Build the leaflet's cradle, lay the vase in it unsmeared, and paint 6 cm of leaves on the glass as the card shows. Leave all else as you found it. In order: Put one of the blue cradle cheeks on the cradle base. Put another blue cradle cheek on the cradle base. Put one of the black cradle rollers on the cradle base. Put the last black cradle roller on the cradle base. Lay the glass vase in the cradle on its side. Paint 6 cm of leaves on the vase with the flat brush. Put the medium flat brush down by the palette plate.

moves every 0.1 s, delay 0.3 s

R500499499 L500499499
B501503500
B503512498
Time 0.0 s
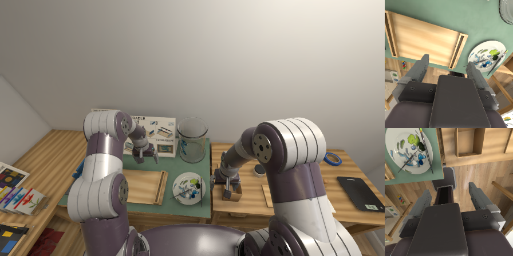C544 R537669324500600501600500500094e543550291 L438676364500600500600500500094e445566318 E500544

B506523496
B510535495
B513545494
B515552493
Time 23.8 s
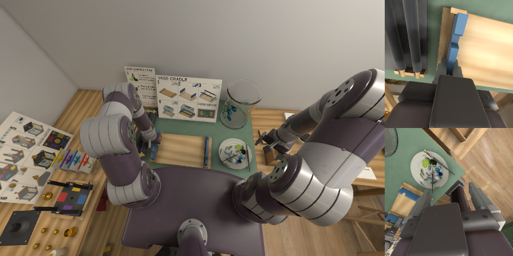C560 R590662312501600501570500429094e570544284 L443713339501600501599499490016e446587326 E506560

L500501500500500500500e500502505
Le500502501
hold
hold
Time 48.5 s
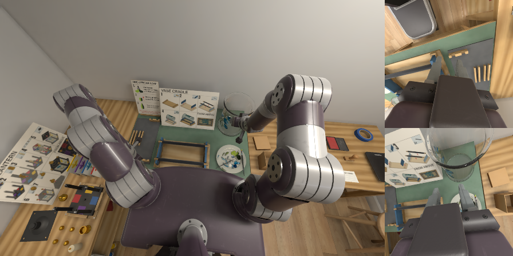C560 R561673365495582557600509497047e560562308 L418713310501600501413501549036e405587318 E506560

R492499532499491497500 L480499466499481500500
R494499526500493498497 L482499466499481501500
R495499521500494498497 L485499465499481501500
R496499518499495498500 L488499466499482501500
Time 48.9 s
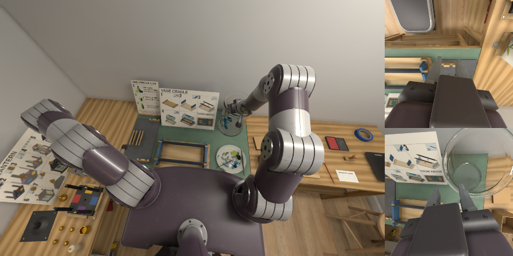C560 R556673384488585551599504516047e559565320 L408713297501600502403501523036e393587301 E506560

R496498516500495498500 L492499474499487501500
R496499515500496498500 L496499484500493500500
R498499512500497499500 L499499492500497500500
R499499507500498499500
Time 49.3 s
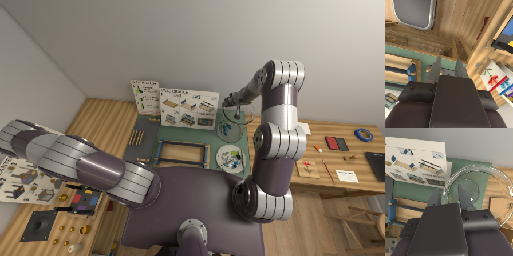C560 R554673393486586549597502524044e558567325 L401713283500600501400500496036e387587285 E506560

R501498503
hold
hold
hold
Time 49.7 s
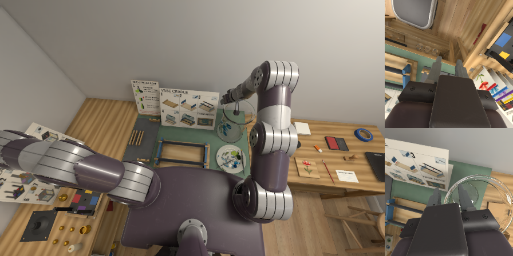C560 R552673397486587548596500529044e557569327 L401713280500600501400501492036e386587283 E506560

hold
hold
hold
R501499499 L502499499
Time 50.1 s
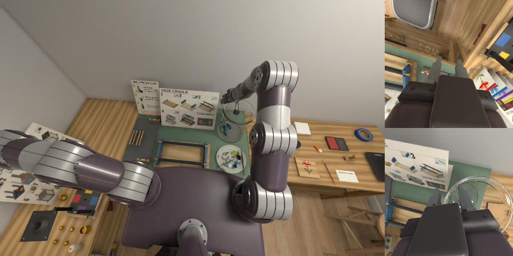C560 R553673397486587548596500528044e557569327 L401713280500600501400500492036e386587283 E506560

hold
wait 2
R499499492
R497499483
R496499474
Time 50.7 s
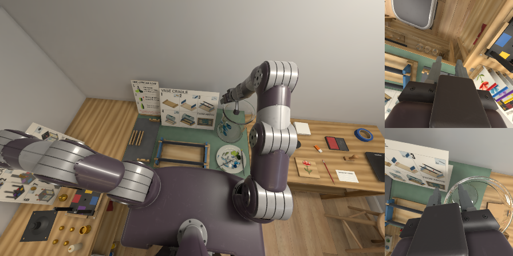C560 R553673397486587548596500528044e557569327 L401713280500600501400500492036e386587283 E506560

R495500468
R496500472
R497500480
R499501490
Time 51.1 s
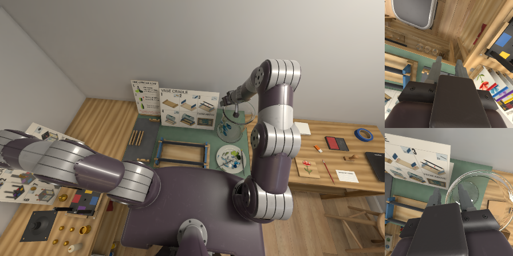C560 R551673391486587548596500528044e557566324 L401713280500600501400500492036e386587283 E506560

L501499500
R501500499
hold
R501499498500499501500
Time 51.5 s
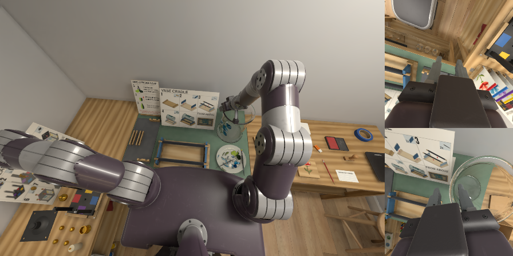C560 R550673384486586548596500528044e556564321 L401713281500600501400501492036e387587284 E506560

R501499498
R501502498500500500500
R501507498
R502514498
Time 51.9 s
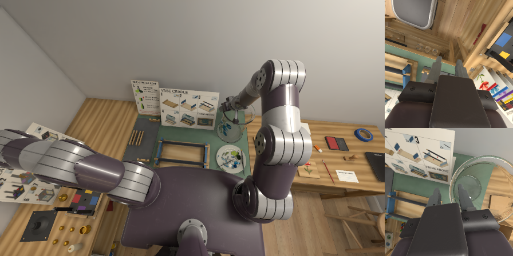C560 R550673383485587548596500529044e556563321 L401713280500600501400500492036e387587283 E506560

R502521498
R502523498500500500496
R502521498
R502518498500500500492
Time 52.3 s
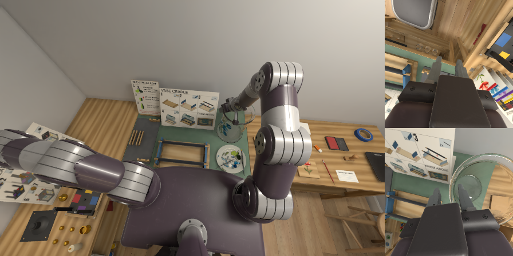C560 R550678383485587548596500529044e556568322 L401713281500600501400501492036e387587283 E506560

R501517499
R501514499
R501510499
R501505499
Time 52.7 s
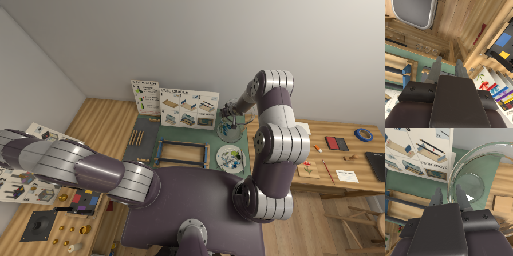C560 R550687383485587547596500529036e556576325 L401713280500600501400500492036e386587283 E506560

hold
R501499498501500500497
R501499499501500500497
R502499499
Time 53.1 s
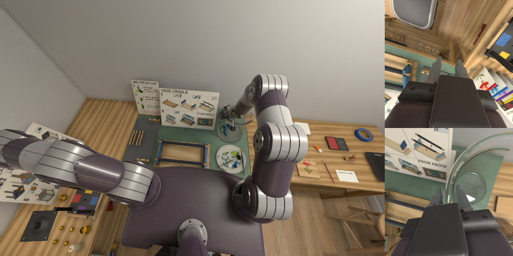C560 R550691383485587547596500529036e556579326 L401713280500600501400500492036e386587283 E506560

R501499499500500500467
R501499499
hold
hold
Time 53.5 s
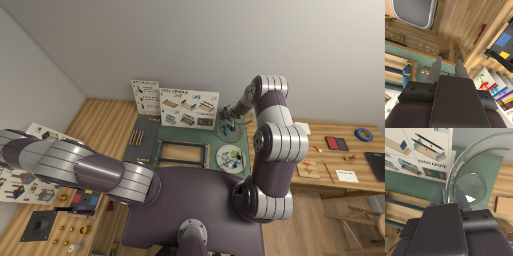C560 R550691383486587548596500529021e557579325 L401713280500600501400500492036e387587283 E506560

hold
R500498499500499503500
R502496500
R506493501499499505500
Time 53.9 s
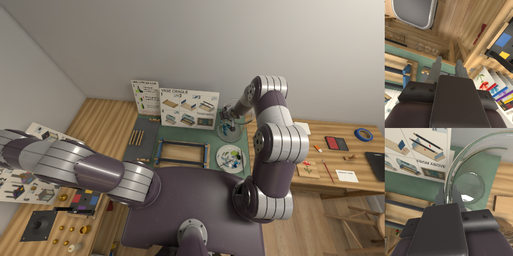C560 R550691383488587548596498528019e556579325 L401713281500600501400500492036e386587283 E506560

R510488503499499507500
R516483505499499508500
R521480507500500509500
R523478508500500510500
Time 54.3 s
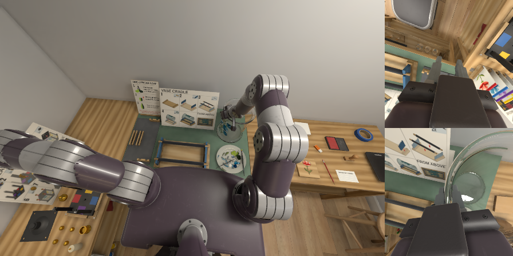C560 R552690383485587547596501529019e558578326 L401713280500600501400501492036e387587283 E506560

R524478508500500510500
R525479509500500510500
R526479509500500509500
R526480509500501509500
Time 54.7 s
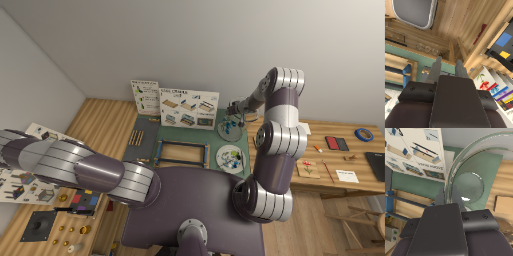C560 R559685385476587543595512529019e566574326 L401713280500600501400500492036e386587282 E506560

R526480509500501509500
R526477507500500508500
R524476505500501506500
R519479503499501504500
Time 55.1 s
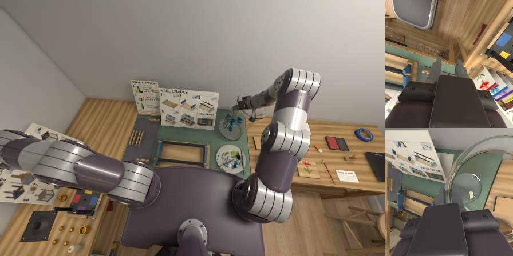C560 R571679388463584540592528528018e578576324 L401713280500600501400500492036e386587282 E506560

R515476499499501503500
R511472497501501502500
R508468493501503501500
R503469488501504501500
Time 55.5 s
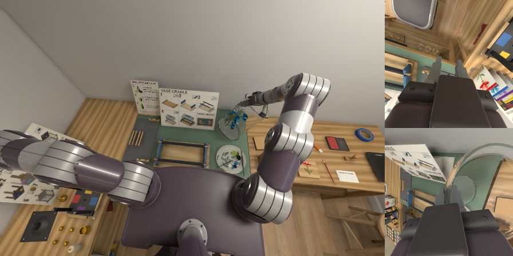C560 R579673390455581538589538526018e584578323 L400713280500600501400500492036e385587281 E506560

R500469483500505500500
R495471477499505501500
R492472472499505501500
R489475469500505500500
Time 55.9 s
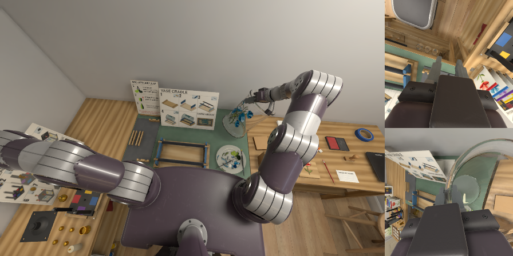C560 R583663388457580542590538521018e583568317 L400713279500600501400500492036e385587281 E506560

R486477466501505500500
R480480464500505500500
R473483462499504500500
R465486463499504501500
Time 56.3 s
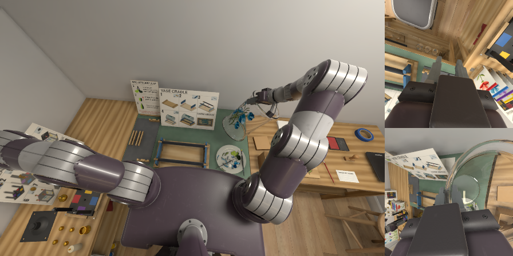C560 R579655377460580546591538513018e579555309 L400713280500600501400500492036e386587282 E506560

R460489466498505501500
R455492470498504501500
R451493474499503501500
R450494478500504501500
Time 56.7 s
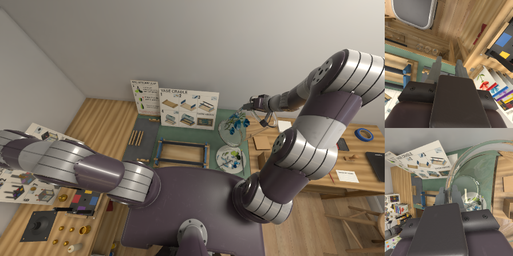C560 R567650364465579550592538504018e570545300 L400713280500600501400500492036e386587282 E506560

R450495480499505501500
R449495482499504501500
R448495484499504501500
R448495486500503501500
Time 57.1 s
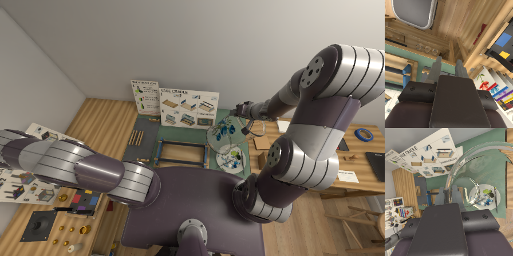C560 R550650356470580552592538496018e561541296 L401713280500600501400500492036e386587283 E506560

R448495488500502501500
R447495490500501502500
R446495491499501502500
R446494491499501501500
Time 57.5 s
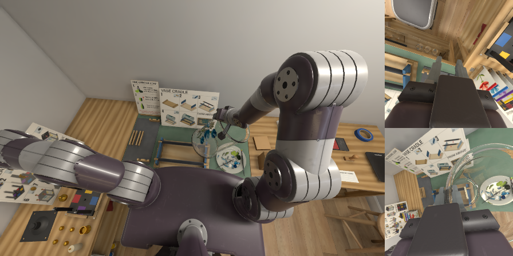C560 R526650351475580555592537487018e544541291 L401713280500600501400500492036e386587283 E506560

R445493492
R445492492500498502500
R446491493
R448491494
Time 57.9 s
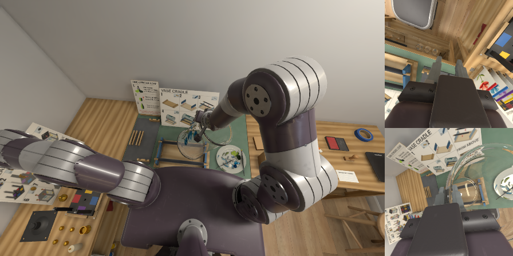C560 R504651349478580556591537483018e531543289 L401713280500600501400500492036e387587283 E506560

R449492495
R452493495
R454492495
R458492495
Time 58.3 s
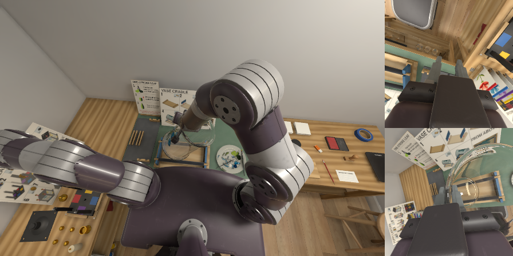C560 R481650348477580556591538483018e518545289 L401713280500600501400500492036e387587283 E506560

R462493495
R466495495
R469495495
R474496495
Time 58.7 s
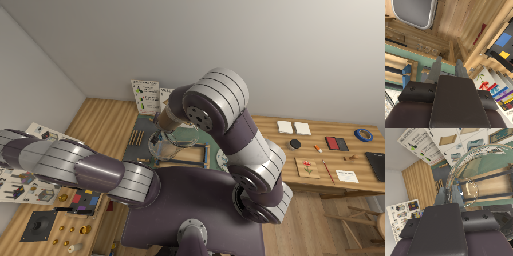C560 R463650347477580556591538483018e509550289 L402713280500600501400500492036e387587283 E506560

R478496495
R482496495
R486496496
R491496495
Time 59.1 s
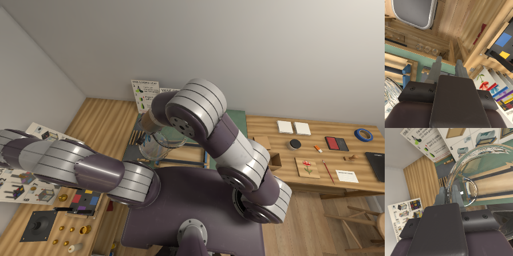C560 R450652347477580555591538483018e502555289 L402713280500600501400500492036e388587283 E506560

R494496495
R496495496
R499495495
R501494495
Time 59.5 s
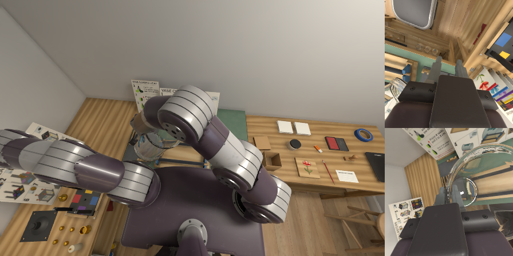C560 R444653347476580556591538484018e499558289 L402713280500600501400501492036e388587283 E506560

hold
hold
R503494496499500501500
hold
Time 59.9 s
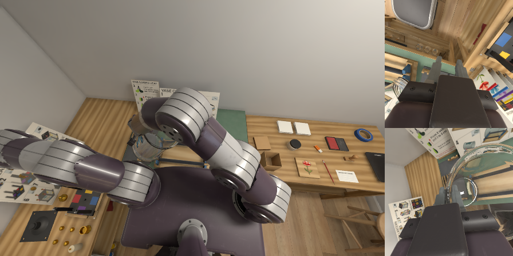C560 R442654346476580555591538484018e499558289 L402713280500600501400501492036e388587283 E506560

hold
hold
hold
R504494494
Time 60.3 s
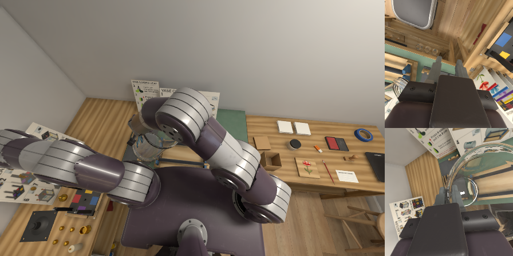C560 R442654346475580555591539484018e499558289 L402713280500600501400501492036e388587283 E506560

R505493493498500500500
R505493494
hold
hold
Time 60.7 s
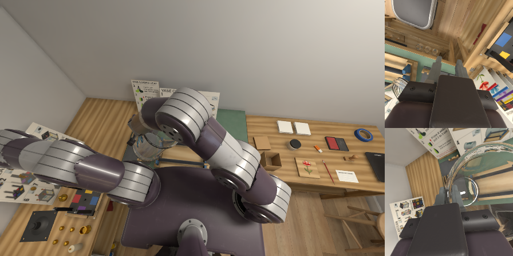C560 R442654346475580555591539484018e499558289 L402713280500600501400501492036e388587283 E506560

R503494496
hold
R505495496499501500500
R505495497
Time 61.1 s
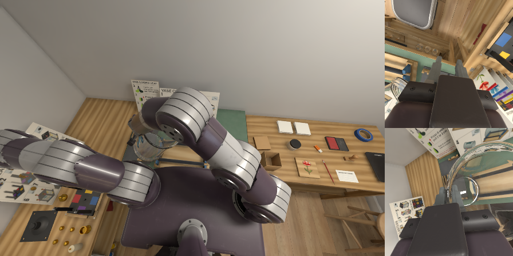C560 R442653346475580555591539484018e499558289 L402713280500600501400501492036e388587283 E506560

R505495497500501500500
R505496497499502499500
R506496497
R504495497500501500500
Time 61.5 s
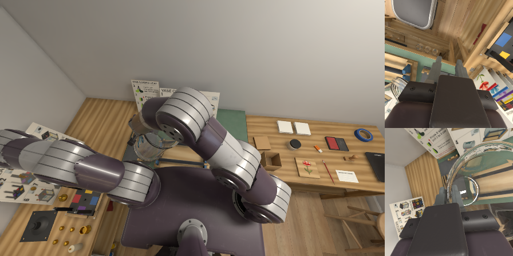C560 R442654347476580555591539483018e499558289 L402713280500600501400501492036e388587283 E506560

R504495497
R505496496499501500500
R506496496499502500500
R505496497
